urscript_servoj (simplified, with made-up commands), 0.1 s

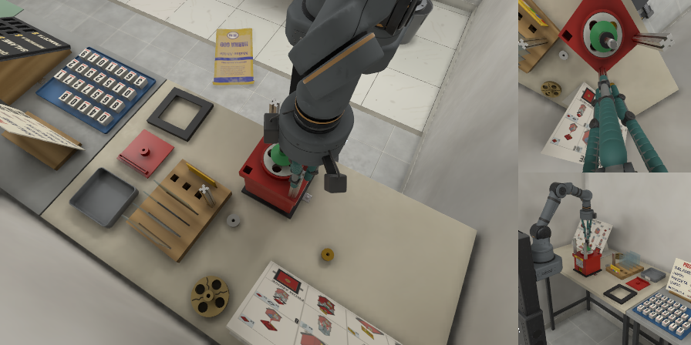R joints -60 59 26 89 -21 75 71, 525 144 249, 1 1 -100, -100 2 -1, 20. Torso joints 854. Base. Camera 755 191 754, -35 -21 -91, -50 86 -1
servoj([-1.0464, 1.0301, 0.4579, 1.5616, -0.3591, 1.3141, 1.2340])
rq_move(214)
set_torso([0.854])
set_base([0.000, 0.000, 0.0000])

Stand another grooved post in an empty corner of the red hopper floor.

servoj([-1.0487, 1.0298, 0.4600, 1.5622, -0.3582, 1.3103, 1.2381])
rq_move(192)
